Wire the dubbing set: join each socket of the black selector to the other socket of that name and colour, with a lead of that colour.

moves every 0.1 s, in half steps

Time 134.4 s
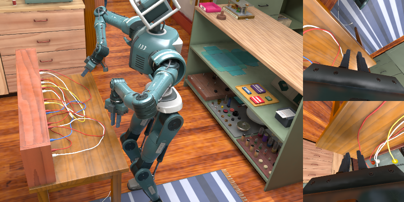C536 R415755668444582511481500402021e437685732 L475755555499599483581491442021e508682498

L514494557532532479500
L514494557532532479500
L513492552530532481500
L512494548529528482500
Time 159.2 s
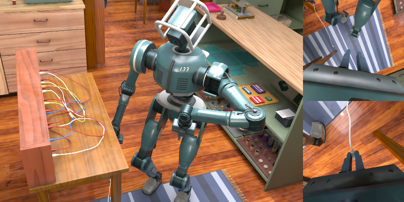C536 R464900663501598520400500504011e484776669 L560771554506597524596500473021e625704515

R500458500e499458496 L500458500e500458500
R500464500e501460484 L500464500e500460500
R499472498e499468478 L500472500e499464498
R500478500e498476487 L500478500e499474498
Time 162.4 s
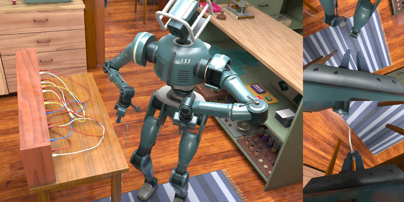C536 R473797612476597503487500401011e456747679 L560762554506597524596500473021e625693515

R517416411500458503500e485542390
R513440436500472503500e452498399
R511454450500478503500e423460400
R509456454500480503500e422444399
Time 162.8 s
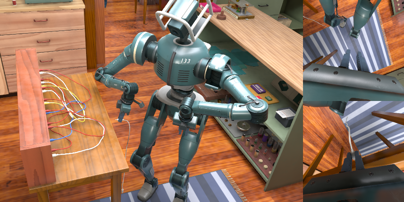C536 R476781595473596496514500401011e447749657 L560763554506597524596500473021e625693515

R509454451500480500500e436442401
R512446445500478503500e447436393
R512440437498476504500e460432390
R512436432499474506500e473430391
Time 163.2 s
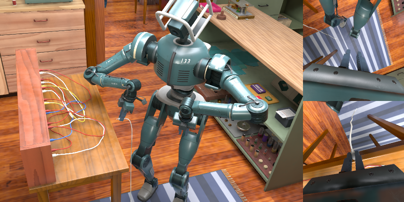C536 R478770584472596492530500405011e436736634 L560763554506597524596500473021e625693515

R516420419497470507500e484420386
R521400406494466509500e495402377
R522390400492464513500e500376384
R521386403491466514500e506354402
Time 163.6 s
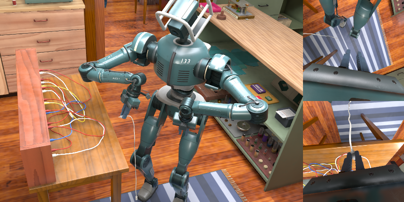C536 R483749565468593481552501415011e434716610 L560763554506597524596500473021e625693515

R518384408487470517500e512344427
R517382411486470518500e523342449
R517380414482472520500e534338468
R515378418478474521500e538352487
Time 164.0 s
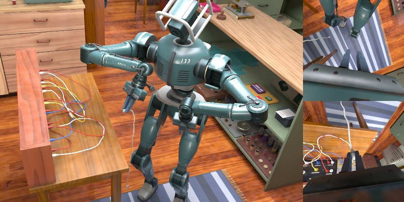C536 R486725547461585464568501427011e438683598 L560763554506597524596500473021e625693515

R514378423476476522500e538388495
R514376431474478522500e534426495
R514376438472482523500e530440498
R512376445472484523500e528444502
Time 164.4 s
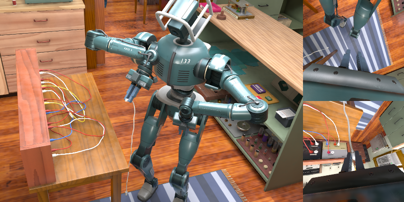C536 R489699533455570444578500438011e446664597 L560763554506597524596500473021e625693515

R512374455471488521500e527446507
R511374460471490521500e527450510
R511374467471492521500e527452513
R511372470470494519500e525454514
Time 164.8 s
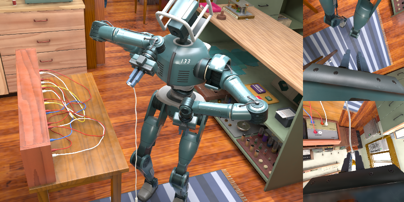C536 R492673525451549429582501443011e452653599 L560763554506597524596500473021e625693515

R508372474470494519500e524456517
R508372477470494519500e524458517
R508370480470496519500e524462517
R507370483468496521500e524464517
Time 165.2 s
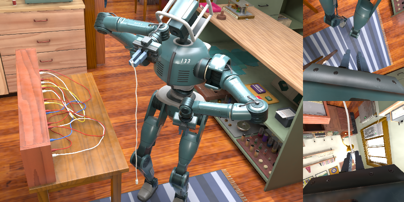C536 R493646520448526419584500446011e457644602 L560763554506597524596500473021e625693515

R506382488470498519500e520470518
R504398492473498517500e518474514
R502422496479498512500e511482512
R500448497486498508500e507490510
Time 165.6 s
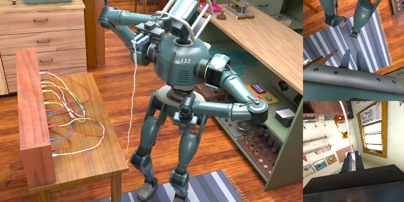C536 R494626519447506415585500447011e461639605 L560763554506597524596500473021e625693515

R499474498
R500490500
hold
hold
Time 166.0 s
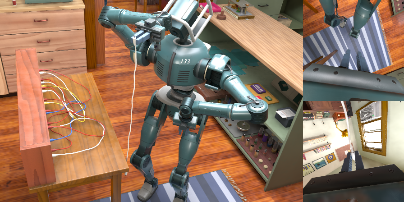C536 R494624519448504415585500448011e462638606 L560763554506597524596500473021e625693515

hold
hold
hold
hold
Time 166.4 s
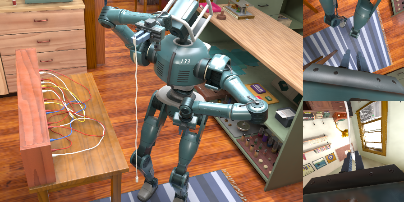C536 R494624519448504415585500448011e462638606 L560763554506597524596500473021e625693515

hold
hold
hold
hold
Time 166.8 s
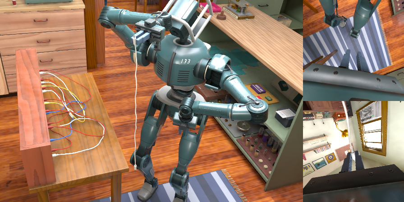C536 R494624519448504415585500448011e462638606 L560763554506597524596500473021e625693515

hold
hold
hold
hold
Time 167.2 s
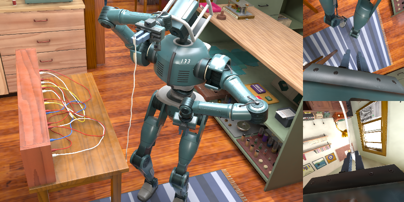C536 R494624519448504415585500448011e462638606 L560763554506597524596500473021e625693515

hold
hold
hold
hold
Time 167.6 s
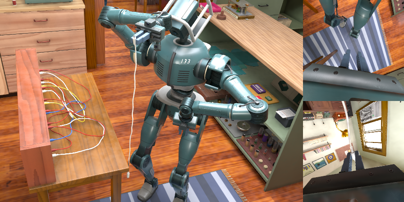C536 R494624519448504415585500448011e462638606 L560763554506597524596500473021e625693515

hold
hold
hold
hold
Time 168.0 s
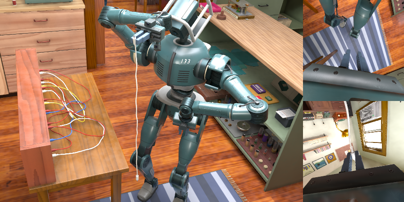C536 R494624519448504415585500448011e462638606 L560763554506597524596500473021e625693515

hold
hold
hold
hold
